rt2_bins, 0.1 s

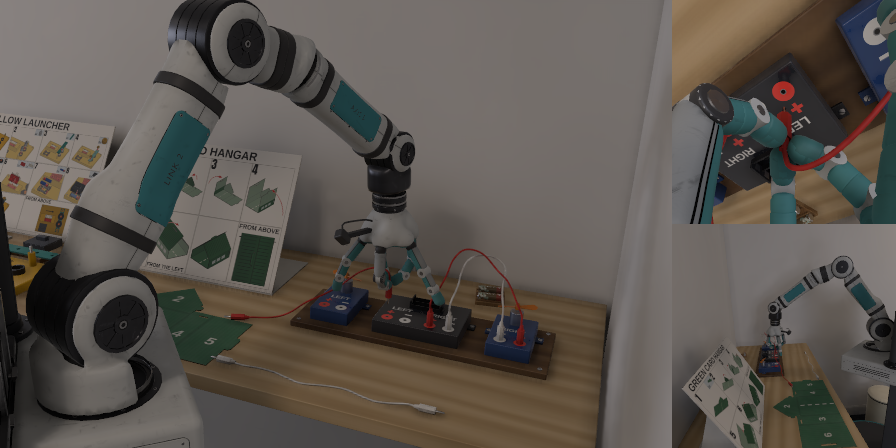R 573 250 100, 6 0 -100, 69 72 4, 6, tips 0 -11 132, 90 -29 145, 6 9 133, -7 8 133, -100 -32 140. Base. Camera 42 -788 617, 36 87 -33, 93 -37 3

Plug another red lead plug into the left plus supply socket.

0 128 128 128 128 128 128 255 128 128 128 128 128 128 128 128 128 128 128 128 128 128 128 128 128 128
